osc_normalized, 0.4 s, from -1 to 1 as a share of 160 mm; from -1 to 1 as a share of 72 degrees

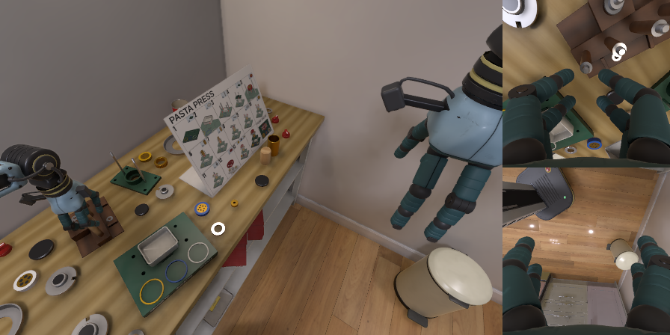R 302 -240 429, 0 0 -100, 88 -48 0, 112, tips 19 -66 131, 19 66 131, -19 66 131, -19 -66 131. L 470 423 120, 0 0 -100, 99 16 0, 26, tips 19 21 131, 19 -21 131, -19 -21 131, -19 21 131. Base. Head -4 48. Camera 132 -4 667, 67 -4 -74, -6 -100 0

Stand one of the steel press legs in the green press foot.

[0.000, 0.000, 0.000, 0.000, 0.000, 0.000, -1.00, 0.000, 0.000, 0.000, 0.000, 0.000, 0.000, 0.000, 0.000, 0.000, 0.000, 0.000, 0.000, -0.002, -0.004, -0.172, 0.000, 0.000, 0.000, 0.52, 0.000, 0.000, 0.000, 0.000, 0.000, 0.000, 0.000, 0.000, 0.000, 0.000, 0.000, 0.000, 0.000, 0.000, 0.000, 0.000, 0.000]
